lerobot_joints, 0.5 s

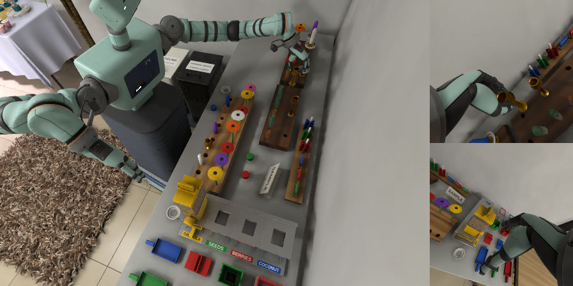R joints 44 126 -12 114 137 -75 51, 429 -365 392, -2 5 -100, 100 -2 -2, 81, tips 13 -10 103, 18 89 104, 3 90 105. L joints 61 59 -17 84 85 -105 59, 635 370 238, 0 -1 -100, -99 -11 0, 22, tips 13 -22 104, 18 -55 105, 4 -57 105. Torso joints 192. Base. Camera 793 -448 898, -34 43 -84, 85 53 -7
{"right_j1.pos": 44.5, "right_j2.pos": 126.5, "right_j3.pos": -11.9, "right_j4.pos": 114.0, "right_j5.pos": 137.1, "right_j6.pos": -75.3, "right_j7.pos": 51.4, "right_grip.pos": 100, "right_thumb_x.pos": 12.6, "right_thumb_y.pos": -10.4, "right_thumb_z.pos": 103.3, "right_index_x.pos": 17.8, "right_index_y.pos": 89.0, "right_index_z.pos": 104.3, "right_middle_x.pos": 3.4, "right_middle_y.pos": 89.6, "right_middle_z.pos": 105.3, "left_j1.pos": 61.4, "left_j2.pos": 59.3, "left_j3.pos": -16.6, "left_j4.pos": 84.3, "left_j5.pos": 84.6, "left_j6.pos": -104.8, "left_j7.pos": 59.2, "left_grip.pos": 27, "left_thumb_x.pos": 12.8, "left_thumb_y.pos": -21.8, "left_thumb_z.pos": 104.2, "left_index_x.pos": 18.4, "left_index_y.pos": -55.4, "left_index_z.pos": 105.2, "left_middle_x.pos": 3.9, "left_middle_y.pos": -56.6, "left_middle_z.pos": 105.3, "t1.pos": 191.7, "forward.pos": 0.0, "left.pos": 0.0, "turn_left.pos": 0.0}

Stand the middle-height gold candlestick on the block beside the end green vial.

{"right_j1.pos": 44.6, "right_j2.pos": 126.5, "right_j3.pos": -12.1, "right_j4.pos": 114.0, "right_j5.pos": 137.1, "right_j6.pos": -75.3, "right_j7.pos": 51.4, "right_grip.pos": 100, "right_thumb_x.pos": 12.6, "right_thumb_y.pos": -10.3, "right_thumb_z.pos": 103.3, "right_index_x.pos": 17.8, "right_index_y.pos": 89.0, "right_index_z.pos": 104.3, "right_middle_x.pos": 3.4, "right_middle_y.pos": 89.6, "right_middle_z.pos": 105.3, "left_j1.pos": 55.7, "left_j2.pos": 57.3, "left_j3.pos": -15.3, "left_j4.pos": 72.7, "left_j5.pos": 74.6, "left_j6.pos": -89.9, "left_j7.pos": 46.4, "left_grip.pos": 9, "left_thumb_x.pos": 13.8, "left_thumb_y.pos": -36.5, "left_thumb_z.pos": 100.0, "left_index_x.pos": 17.6, "left_index_y.pos": -46.1, "left_index_z.pos": 102.7, "left_middle_x.pos": 3.7, "left_middle_y.pos": -50.4, "left_middle_z.pos": 103.2, "t1.pos": 191.8, "forward.pos": -0.1, "left.pos": 0.0, "turn_left.pos": 0.0}
